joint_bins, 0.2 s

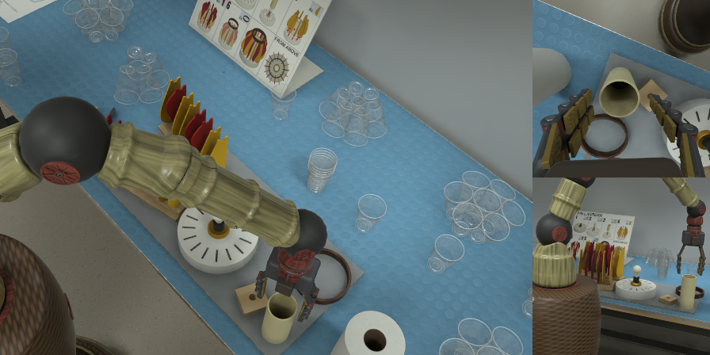R joints 23 25 25 81 0 49 115, 615 -244 1017, -1 0 -100, -67 74 0, 83. Torso joints 291. Base. Camera 293 -598 2096, 32 49 -81, 90 -44 9

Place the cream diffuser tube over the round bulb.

128 130 129 127 128 127 128 159 128 128 128 128
